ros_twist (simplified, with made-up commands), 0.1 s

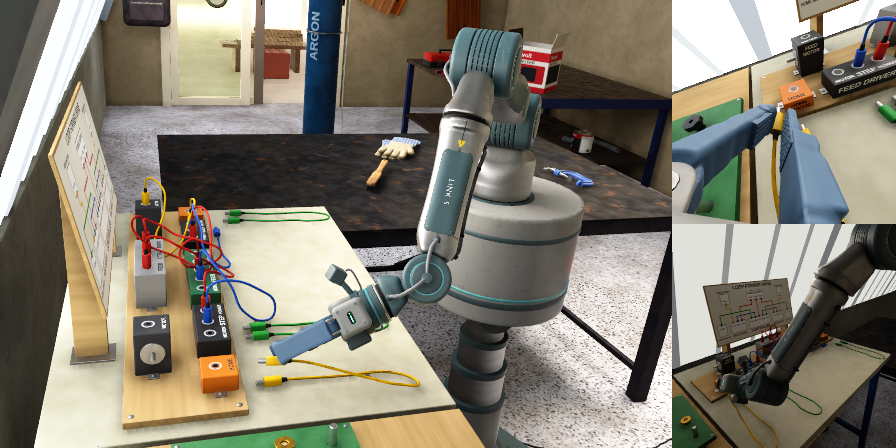R 560 530 77, 88 4 -48, -22 -85 -47, 11. Base. Camera 630 1396 655, -15 -91 -38, -99 13 7

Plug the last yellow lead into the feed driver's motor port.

twist: {linear: {x: 0.014, y: -0.042, z: 0.048}, angular: {x: 0.95, y: 0.18, z: -0.93}}
gripper: {position: 0.000}
cmd_vel: {linear: {x: 0.000, y: 0.000}, angular: {z: 0.00}}
